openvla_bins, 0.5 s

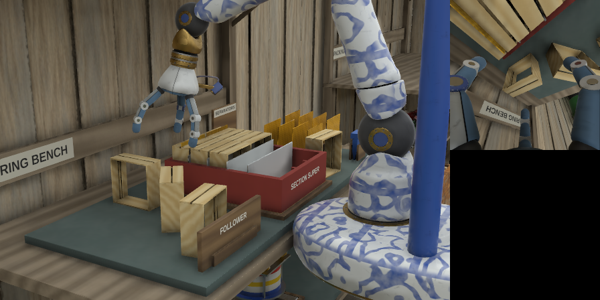R -125 -41 1370, -22 96 20, -18 16 -97, 132, tips 0 -74 146, 64 37 147, -64 37 147. Base. Camera 1373, -1 -96 -27

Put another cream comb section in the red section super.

94 134 113 126 62 108 238 128 128 128 128 128 128 128 128 128 128 128 128
